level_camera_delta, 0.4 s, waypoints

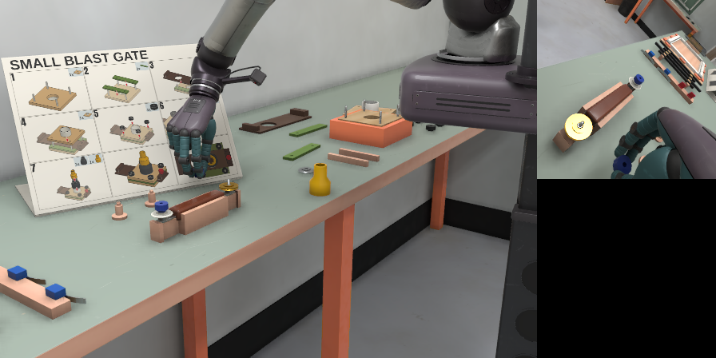R -134 383 1185, -1 100 1, -37 0 -93, 14, tips 15 31 124, 23 59 125, 7 61 125, -10 40 61, -21 40 55. Base. Camera 448, 0 32 95, 100 0 0

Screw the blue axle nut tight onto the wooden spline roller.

R519478487500386499486t501512496i499494498m499494497r500501496l500501497 B500500500
